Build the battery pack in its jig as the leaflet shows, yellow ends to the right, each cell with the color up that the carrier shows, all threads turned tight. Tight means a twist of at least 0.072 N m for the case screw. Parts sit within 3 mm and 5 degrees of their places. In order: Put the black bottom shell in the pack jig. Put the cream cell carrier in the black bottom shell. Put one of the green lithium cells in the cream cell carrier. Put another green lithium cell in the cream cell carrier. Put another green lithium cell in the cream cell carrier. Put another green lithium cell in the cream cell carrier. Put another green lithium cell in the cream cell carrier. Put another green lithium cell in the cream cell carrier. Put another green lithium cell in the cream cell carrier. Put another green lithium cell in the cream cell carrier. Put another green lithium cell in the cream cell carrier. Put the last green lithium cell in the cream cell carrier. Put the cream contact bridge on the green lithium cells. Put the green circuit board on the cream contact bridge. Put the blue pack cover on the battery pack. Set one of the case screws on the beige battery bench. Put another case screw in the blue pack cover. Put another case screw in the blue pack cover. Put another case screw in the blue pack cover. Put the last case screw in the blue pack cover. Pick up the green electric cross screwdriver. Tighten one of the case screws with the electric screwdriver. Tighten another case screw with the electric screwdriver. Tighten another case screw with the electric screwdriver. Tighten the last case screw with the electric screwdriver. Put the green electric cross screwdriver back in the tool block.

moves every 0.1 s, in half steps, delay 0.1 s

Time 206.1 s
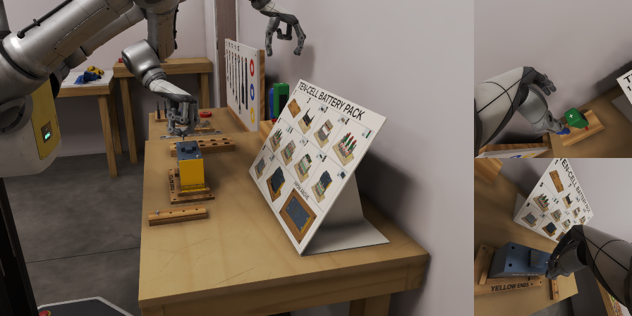C522 R457578486501595468595489472000t518543623i519559624m507547575r489544566e453484439 L530533548501600503402501478069t512492634i526407635m507406635r489456571e426493577

R475518569
R484524545506500498500
R491518520t499503499
R496506504t499503499
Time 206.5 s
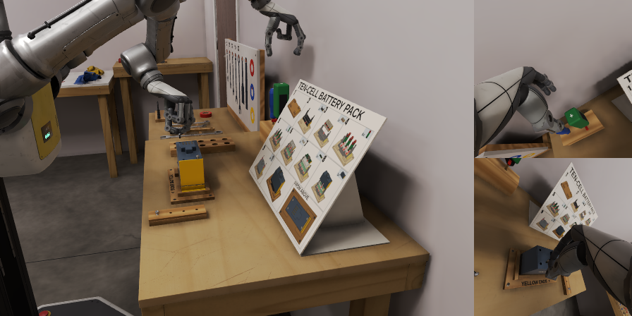C522 R453583500502596471595489471000t518543623i519559624m507547575r489544566e452489455 L530533548501600503402501478069t512492634i526407635m507406635r489456571e426493577

Rt499503499
Rt499503499
Rt499503499
Rt499503499
Rt499503499
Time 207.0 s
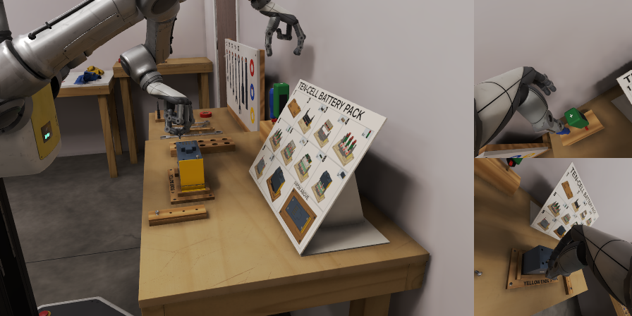C522 R453583500502596472595489471000t518543623i519559624m507547575r489544566e452489455 L530533548501600503402501478069t512492634i526407635m507406635r489456571e426493577

R500500496t499503499
Rt499503499
Rt499503499
Rt499503498
Rt499503498
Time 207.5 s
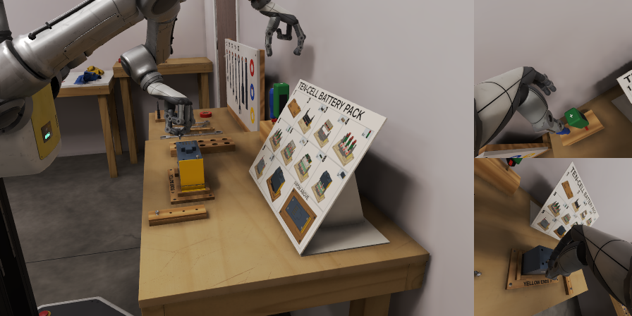C522 R453583500502596472595489471000t518543623i519559624m507547575r489544566e452489455 L530533548501600503402501478069t512492634i526407635m507406635r489456571e426493577

R498502498t499503499
R496510500t499503499
R496514500t499503499
R498510498t499503499
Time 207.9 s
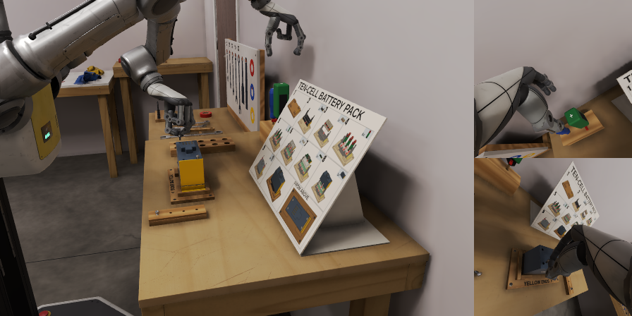C522 R453584500502596472595489471000t518543623i519559624m507547575r489544566e453490456 L530533548501600503402501478069t512492634i526407635m507406635r489456571e426493577

R500506494t499503499
Rt499503499
R498500498t499503499
Rt499503499
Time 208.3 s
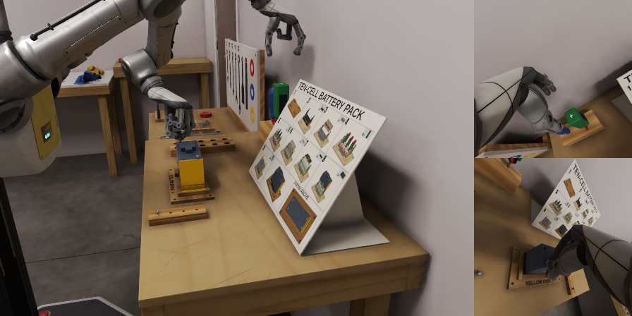C522 R453586499502596472595489471000t518543623i519559624m507547575r489544566e453491456 L530533548501600503402501478069t512492634i526407635m507406635r489456571e426493577

Rt499503499
R498500498t499503499
Rt499503499
Rt499503499
Rt499503499
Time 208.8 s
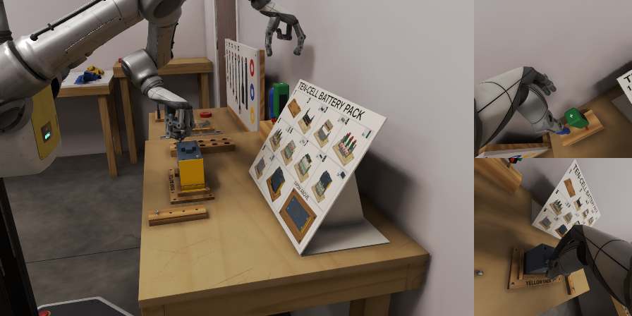C522 R453586500502596472595489471000t518543623i519559624m507547575r489544566e453491456 L530533548501600503402501478069t512492634i526407635m507406635r489456571e426493577

R498500498t499503499
R498502498t499503499
R498504498t499503499
Rt499503499
Rt499503499
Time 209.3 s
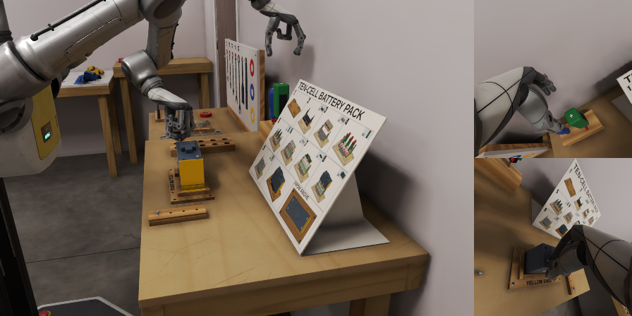C522 R453587500502596472595489471000t518543623i519559624m507547575r489544566e453492456 L530533548501600503402501478069t512492634i526407635m507406635r489456571e426493577

R498500500t499503498
Rt499503498
Rt499503499
Rt499503499
Rt500501500i500499500
Rt500499500i500501500
hold
Rt500498500i500502500
hold
Rt499496500i499504500
Rt499494500i499506500m500500502r500500501
Ri499505500r500499503
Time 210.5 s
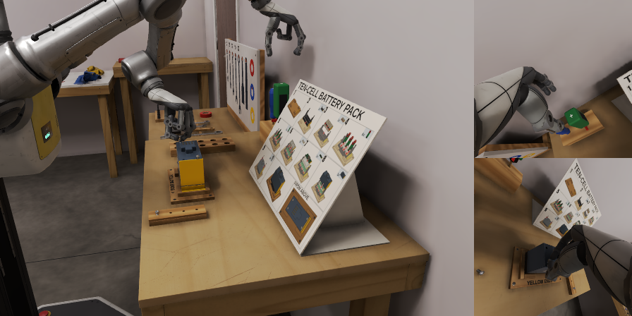C522 R453587500502596472595489471000t518540623i519561624m507547575r489544566e453492456 L530533548501600503402501478069t512492634i526407635m507406635r489456571e426493577

Rm499500502r500499504
R498496496m499500502
R498480494m499500502r500500502
R497466488498500500500m500500502
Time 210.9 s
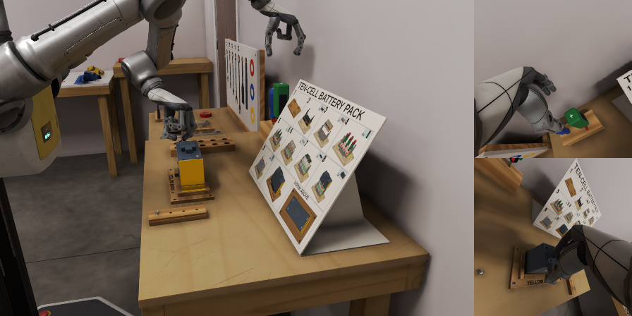C522 R453587500502596472595489471005t517535623i518566624m507547577r489543570e453492456 L530533548501600503402501478069t512492634i526407635m507406635r489456571e426493577

R496468464498506502500i500499500m500500502
R495480442496510504500
R495494434496512506500
R495504436496510506500e510498456
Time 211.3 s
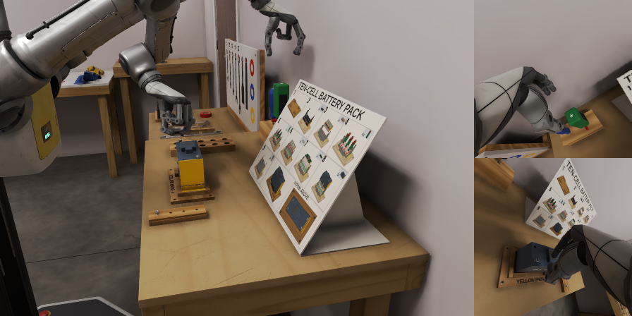C522 R452581491499595470594490467005t517535623i518566624m507547580r489544571e454488447 L530533548501600503402501478069t512492634i526407635m507406635r489456571e426493577

R495512424496512506500e510502450
R492518408494516508500
R491526397494518508500
R493532394494518508500
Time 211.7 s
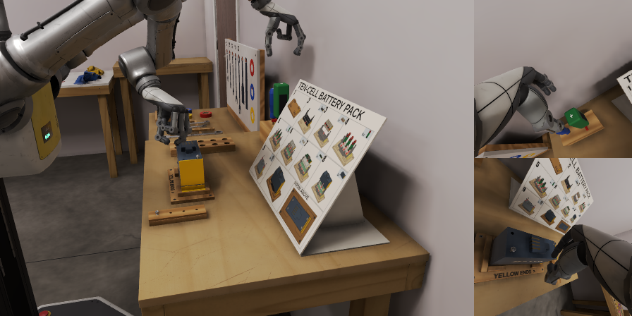C522 R451584475492594467591494458005t517535623i518566624m507547580r489544571e457489435 L530533548501600503402501478069t512492634i526407635m507406635r489456571e426493577

R493538394494518510500
R493544396494518510500
R492550400494518508500e515536431
R492552406494518508500e511536436
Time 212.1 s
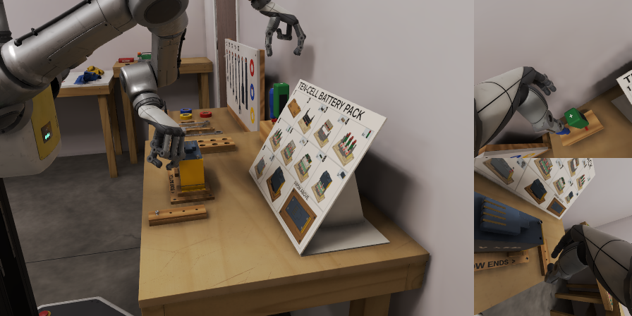C522 R450593453481592466585498447005t517535623i518566624m507547580r489544571e460495419 L530533548501600503402501478069t512492634i526407635m507406635r489456571e426493577

R494546420496514508500e509536440
R495534438496510506500e506528454
R496518466
R497506488498502500500
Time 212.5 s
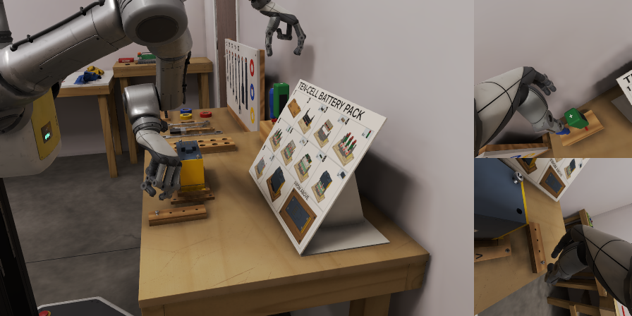C522 R448601438474590465580500440005t517535623i518566624m507547580r489544571e461500410 L530533548501600503402501478069t512492634i526407635m507406635r489456571e426493577

hold
hold
R498498502
hold
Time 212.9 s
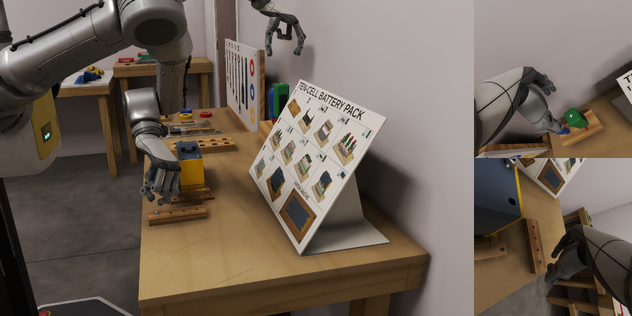C522 R448602437474590465580500439005t517535623i518566624m507547580r489544571e461501409 L530533548501600503402501478069t512492634i526407635m507406635r489456571e426493577

R498498502
R498498504
hold
hold
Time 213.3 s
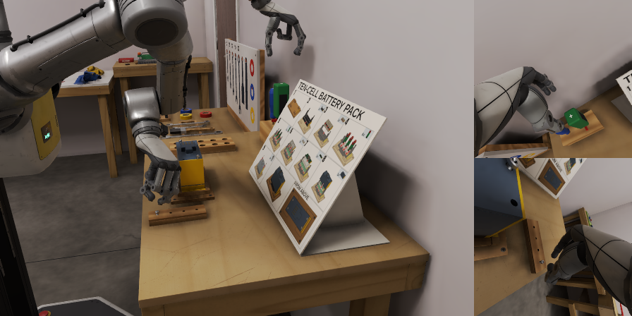C522 R448602437474590465580500439005t517535623i518566624m507547580r489544571e461501409 L530533548501600503402501478069t512492634i526407635m507406635r489456571e426493577

hold
R498514498
R498528498
R498528500
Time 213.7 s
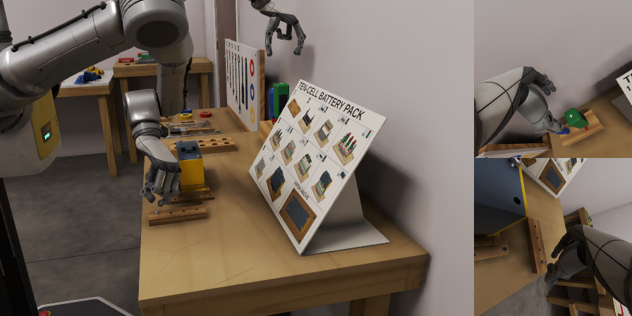C522 R448605437474590465580500439005t517535623i518566624m507547580r489544571e463503410 L530533548501600503402501478069t512492634i526407635m507406635r489456571e426493577

R498518502
R498510500
R498506500
hold
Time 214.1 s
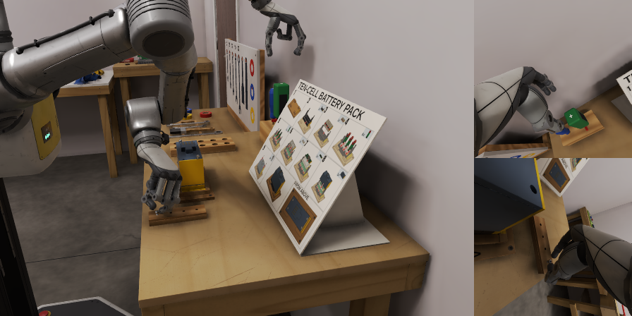C522 R448608437474590465580500439005t517535623i518566624m507547580r489544571e464506412 L530533548501600503402501478069t512492634i526407635m507406635r489456571e426493577

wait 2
Rt501504500i501496500
Rt501506500i501494500
hold
Rt501506500i500494500
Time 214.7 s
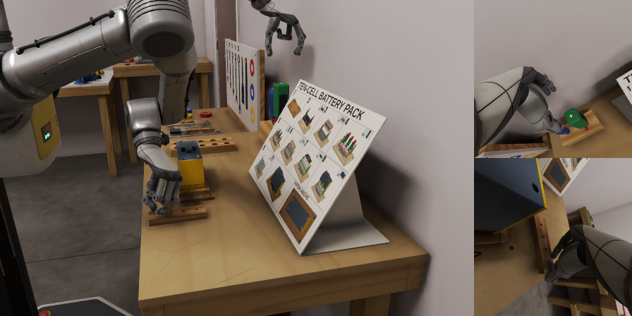C522 R448608437474590465580500439001t518538623i519563624m507547580r489544571e464506412 L530533548501600503402501478069t512492634i526407635m507406635r489456571e426493577

Rt501506500i500494500
Rt500502499i500498499
Rt500502498i501497497m500500498r500500499
Rt500502498m500500497r500500497
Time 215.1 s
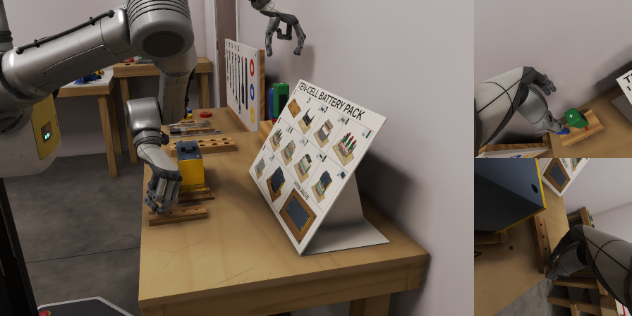C522 R448608437474590465580500439000t518542623i519560625m507547580r489544571e464506412 L530533548501600503402501478069t512492634i526407635m507406635r489456571e426493577

Rt501505499i501496499m500500497
Rm500500497r500500497
R498496500
hold
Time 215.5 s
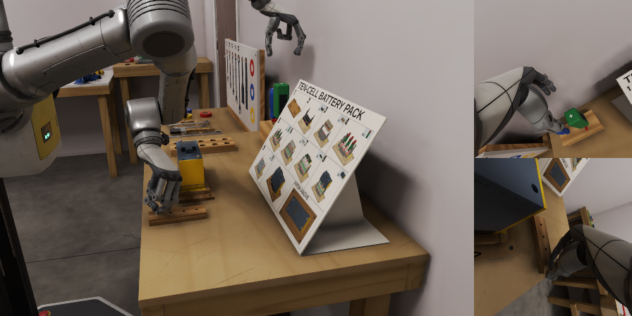C522 R448608437474590465580500439000t518542623i520559625m507547576r489544568e464505412 L530533548501600503402501478069t512492634i526407635m507406635r489456571e426493577

R498496500
R496494500
R496492500
R498490500
